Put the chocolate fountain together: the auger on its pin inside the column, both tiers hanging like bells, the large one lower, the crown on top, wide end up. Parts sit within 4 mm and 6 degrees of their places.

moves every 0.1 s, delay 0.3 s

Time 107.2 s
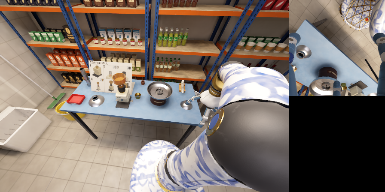C547 R575616325500600500401500486142t500418647i571541647m429541647e533532260

hold
B502496500
B509487500
B517474500
B524463500
B528455500
B531452501
B531452501
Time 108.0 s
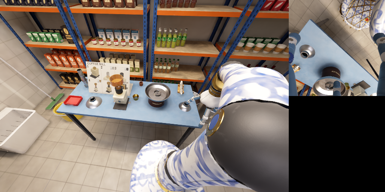C547 R576616325500600500401500486142t500418647i571541647m429541647e531532258

B527458500
B521467500
B514479500
hold
hold
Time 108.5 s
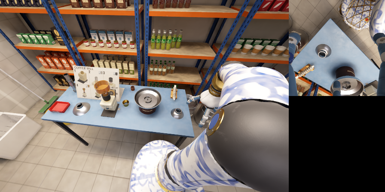C548 R575616325500600500401500486142t500418647i571541647m429541647e531532258

hold
hold
R501505513500502500500t500501500i499500500m501500500
R500511525500504500500t500507500i494497500m506497500
R500517538500506500500t500512500i490494500m510494500
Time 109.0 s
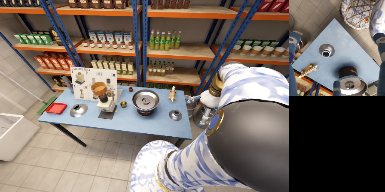C547 R575616325500600500401500486142t500418647i571541647m429541647e533532260

R500520545500507500500t500511500i491494500m509494500
R499520548500507500500t500509499i491495499m509495499
R499521549501507500500t500506500i491495500m509495500
R499521549501507499500t500505500i490495500m510495500
R499521549501506499500t500505500i490494500m510494500
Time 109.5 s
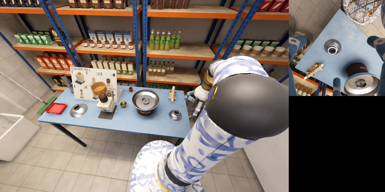C547 R575623342499600499400499495123t500431647i560535647m440535647e538532274

R499521549501506500500t500507500i490494500m510494500
R498522549501507500500t500508500i490494500m510494500
R498522549502507500500t500508500i490494500m510494500
R497522549502506499500t500508500i490494500m510494500
R497522548501506499500t500508500i490494500m510494500
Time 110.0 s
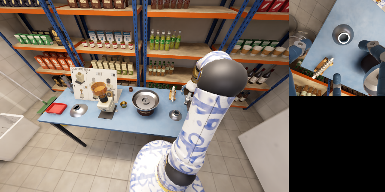C547 R575634368499600499400499507094t500440647i546526647m455526647e545539298

R496523548501506500500t500508500i495497500m505497500
R494523548501505500500t500511500i496498500m504498500
R493523547501504499500t500512500
R492525546502504499500t500502500i495497499m505497499
R492527544502504500500t500505498i490494497m510494497
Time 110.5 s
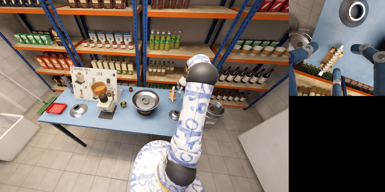C548 R573646393499600499402500518066t500453647i533519647m467519647e548554320

R493528539t500502500i499499500m501499500
R493528534501501500500t500507499i496498499m504498499
R494524524t500501501i505503501m495503501
R496517515
R498508507
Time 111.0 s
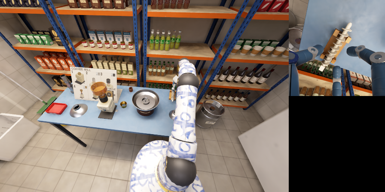C548 R569660416499600499403500524050t500463646i527515646m473515646e549577338

R499503503501501500500
hold
hold
hold
hold
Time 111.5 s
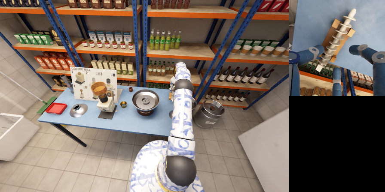C547 R568666422500600500403500525055t500464647i531518646m469518646e549590344

R501509500500499499500
R502519500
R501524501
R500523501
R500522500
R500518500501499500500
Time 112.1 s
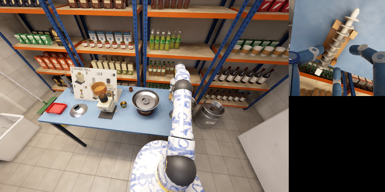C548 R568671422500600499403500524056t500464647i531518646m469518646e549592344

R500510500
R500503500
hold
hold
Rt500507501i496497501m504497501
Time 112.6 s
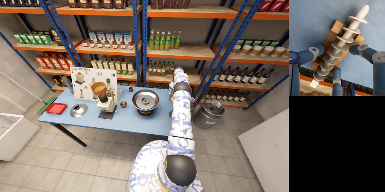C548 R568680422500600500403500523056t500464647i531518646m469518646e550596345

Rt500505502
Rt500506501i495497500m505497500
Rt500508500i496498500m504498500
Rt500509499
Rt500510499
Rt500511497i497498499m502498499
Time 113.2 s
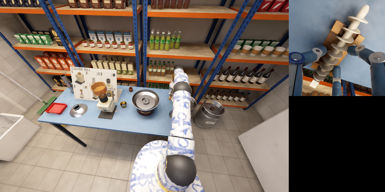C547 R568680422500600500403500523045t500470648i527515647m473515647e550596345

Rt500513495i496495498m503496498
Rt500514494i496493498m503494498
Rt500515494i497490498m504491498
Rt500515493i496490497m505490497
Ri495490497
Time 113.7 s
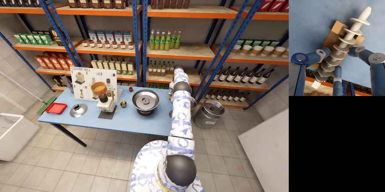C548 R568680422500600500403500524041t500476648i525517647m475517647e550596345

R500497500
R500487500
R500475499500501500500
R499467497499502500500
R498465495498503501500
R495469490495508502500
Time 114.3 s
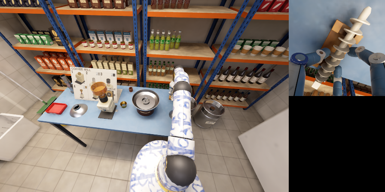C548 R568677422500600500403500524040t500477647i525517647m475517647e550595345

R492475483491513503500
R489478479490516504500
R488479477489516504500
R487479474489516505500
R486479473489515507500
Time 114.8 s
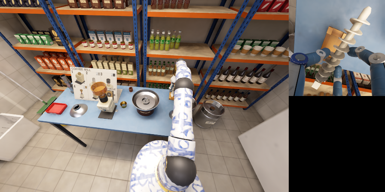C548 R565661416497600492407500537040t500477647i525517647m475517647e549588343

R486478471490515508500
R486478470489515508500
R484479471489515509500
R484480473490514510500
R484480475490514510500
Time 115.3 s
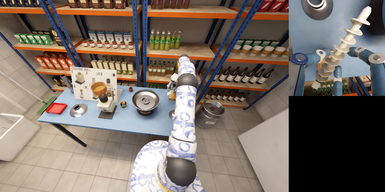C548 R558650402482596477422500562040t500477647i525517647m475517647e549579339

R484480477490513511500
R482482480490513512500
R482482482491513513500e503490492
R481482483491512514500e503490492
R480482485491511515500
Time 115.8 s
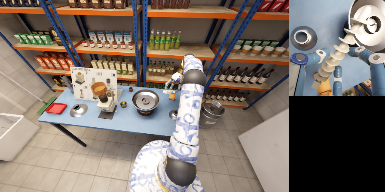C548 R549639388459586469439500580040t500477647i525517647m475517647e551569333

R480483487492511515500
R478484489493511515500
R476483491493510516500
R476484493493509517500
R474484496494509517500
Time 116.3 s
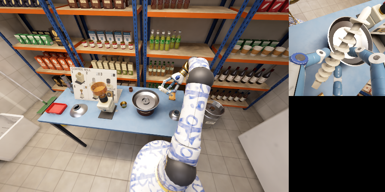C548 R538629380433568469458500591040t500477647i525517647m475517647e553563328

R472484498495509517500
R472486499495508518500
R472490501495507519500
R471495503496506519500
R471501505496506518500
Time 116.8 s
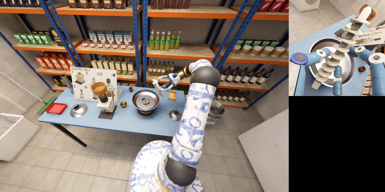C547 R523620378413542476473500596040t500477647i525517647m475517647e555560324

R473509507497506518500
R475516509497505516500
R481519508498504512500
R487517507499503508500
R494510504
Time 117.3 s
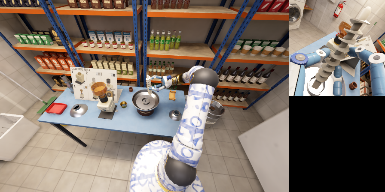C547 R508619381402510483483500599040t500477647i525517647m475517647e557563327

R498504501
R500500499500500500500
R500500500
hold
R500501500
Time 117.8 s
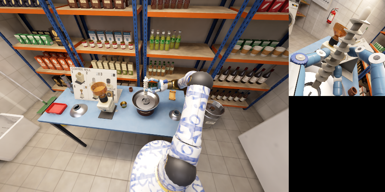C547 R504625383401500486486500599040t500477647i525517647m475517647e558571332

R501507500500498500500
R501514500500497500500
R500514501500498500500
R500510500500499500500
R500507500
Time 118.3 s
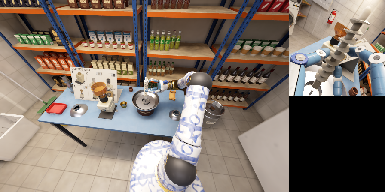C547 R504627383401500484484500599040t500477647i525517647m475517647e558572333

R500506500
R500506500
R500507500
R500509500
R500510500
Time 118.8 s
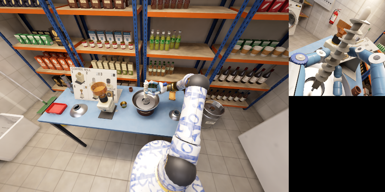C548 R504632383401500483483500599040t500477647i525517647m475517647e559576335

R500510500
R500508500
R500505500
hold
hold
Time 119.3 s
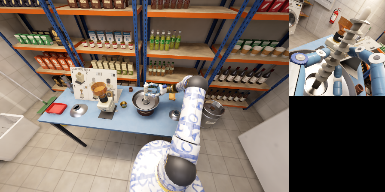C548 R504636383401500483483500599040t500477647i525517647m475517647e559579337

Rt500511495i496494498m504494498
Rt500504499i499498500m501498500
Rt500499500i501500500m499500500
Rt500499500i501500500m499500500
Rt500499500i502501500m498500500
Rt500498500i502501500m497501500
Rt500493500i505502500m494502500
Rt500489499i506502500m492503500
Rt500492499i504500500m495501500
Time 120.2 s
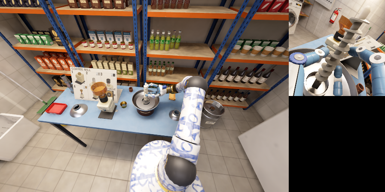C547 R504637383401500483483500599044t500474648i527518647m474518647e559580337

Rt500497499i501499499m499499499
Ri499498500m502498500
Rm502498500
Ri499499500
hold
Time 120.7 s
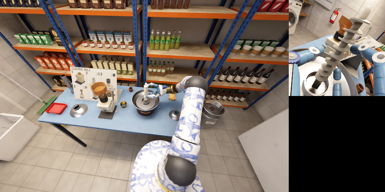C547 R504637383401500483483500599056t500465647i531519647m469519646e559580337

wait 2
R512500502t500494500i505503500m495503500
R525500504t500489500i510505500m490505500
R535500505500500499500t500489500i510506500m490506500
R538499506500502497500t500493500m493504500e520506494
R541497507501507493500
R542494508501511490500
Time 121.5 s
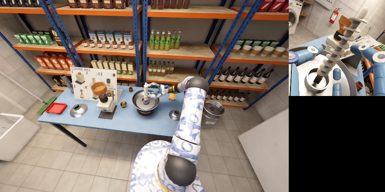C547 R509637384401500483483500599065t500459647i534520647m465520647e561582337

R536490508501513487500i501500500
R527489508501514486500
R519487507500514487500
R514485507499514487500
R509484508498515487500
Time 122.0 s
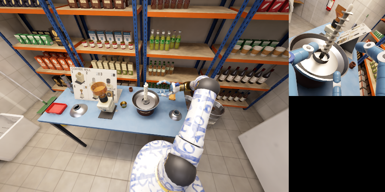C547 R529635389401514497497500600079t500453647i541524647m459524647e569577331

R505482507498515487500
R501481507497515488500
R497479508496515489500
R493478508496516490500
R489476508496517490500
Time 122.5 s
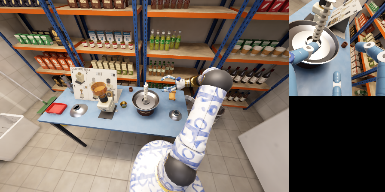C547 R537629393410537522523500597079t500452647i541524647m459524647e564559320

R485473508496517491500
R482472508496517493500
R478471509496518494500
R476470510497519495500
R475472509498519497500
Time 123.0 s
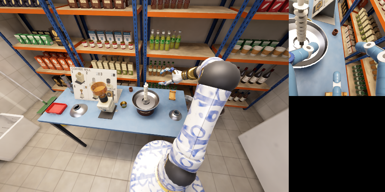C547 R533617398428555542551501586080t500452647i541524647m459524647e550544306

R476475508499519498500
R477479508500519500500
R478483508501519500500
R480488507502518501500
R483492505503516501500
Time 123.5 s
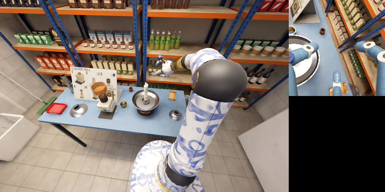C547 R522603403449562560577500564080t500452647i541524647m459524647e538536291

R488496503503513501500
R492498503503509501500
R496499502
hold
hold
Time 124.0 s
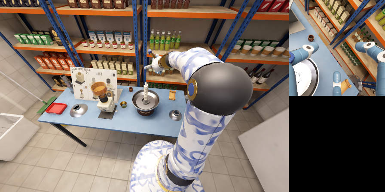C547 R513597407469559575592500538080t500452647i541524647m459524647e533534284

hold
B500501500
B501504500
B502508500
B502513500
B503518500
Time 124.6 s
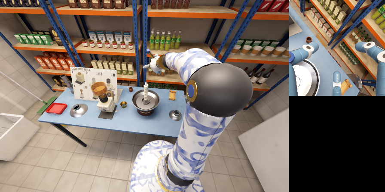C547 R512597407471558576594500535080t500452647i541524647m459524647e533534283

B504522500
R499500500 B505526500
B505531500
B506535500
B507538500
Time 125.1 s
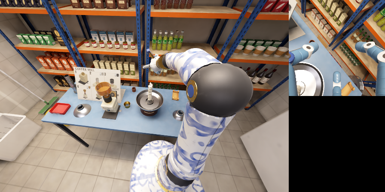C548 R512597407471558576594500535080t500452647i541524647m459524647e534534283

B508542499
B508546499
B509549500
B509552500
B510554500
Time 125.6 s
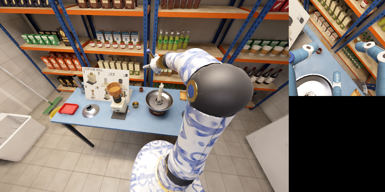C548 R512597407471558576594500535080t500452647i541524647m459524647e535534283

B510557500
B511559500
B511561499
B511562499
B511563500
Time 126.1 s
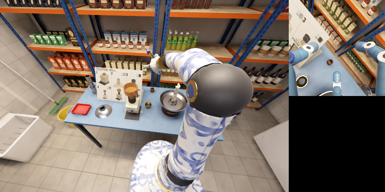C548 R512597407471558576594500535080t500452647i541524647m459524647e536534283

B512565500
B512565500
B511565500
B511565500
B512564499
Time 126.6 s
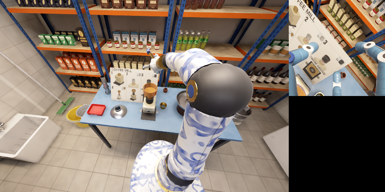C547 R512597407471558576594500535080t500452647i541524647m459524647e536534283

B512564499
B511563500
B511561500
B511559500
B510557500
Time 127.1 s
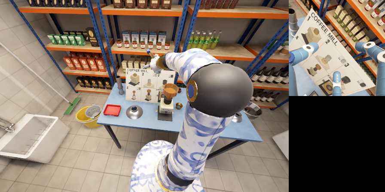C548 R512597407471558576594500535080t500452647i541524647m459524647e536534283

B509555500
B509553499
B509549499
B509546500
B508543500
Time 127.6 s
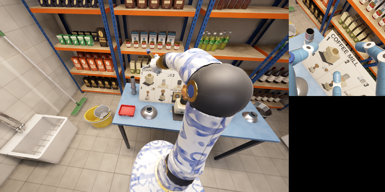C547 R512597407471558576594500535080t500452647i541524647m459524647e536534283

B507539500
B506535500
B505531500
B505527500
B504523500
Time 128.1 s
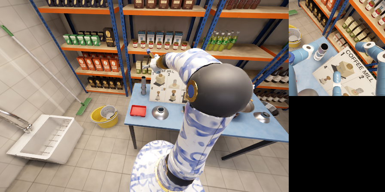C547 R512597407471558576594500535080t500452647i541524647m459524647e535534283

B503518500
B502513500
B502509500
hold
hold
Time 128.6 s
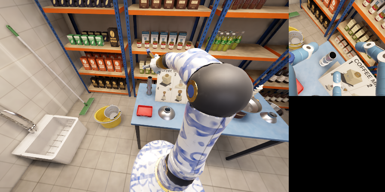C547 R512597407471558576594500535080t500452647i541524647m459524647e534534283

hold
hold
hold
hold
R497500501502504501500
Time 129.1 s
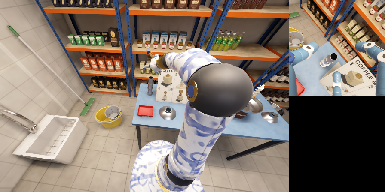C547 R512597407471558576594500535080t500452647i541524647m459524647e533534283

R493501502503509501500
R490503503505513501500
R489505504507515501500
R489510504509517501500
R490514503509517501500
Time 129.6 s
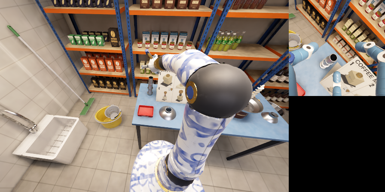C547 R510597408477555580596500527080t500452647i541524647m459524647e532534283

R492519502509517501500
R493522502510516500500
R494527502511516499500
R495532501511515498500
R497539501510515498500
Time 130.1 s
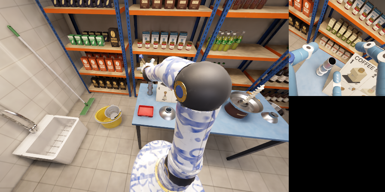C547 R506604410502541591600501498080t500452647i541524647m459524647e528535287

R498543501511516498500
R499546501511516497500
R499548501510515496500
R499549502510515495500
R498550502510516495500
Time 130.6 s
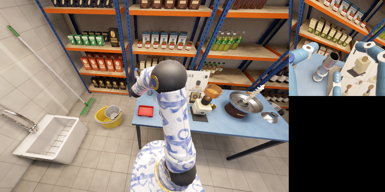C547 R505622411528523593596501471080t500452647i542524647m459524647e517544306

R498549503509514495500
R499545504507512495500
R499535504505509496500
R499524503503505498500
R500511501501502499500
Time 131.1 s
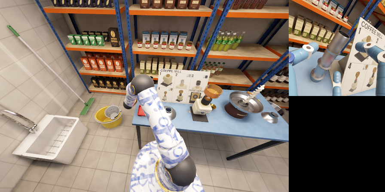C548 R505647412553505584585500447080t500452647i542524647m459524647e499571327

hold
R500500500500500500500
hold
R501500501i499500500
R507499506t500504499i495497499m505497499
R513498511t500502500i498499500m501499500
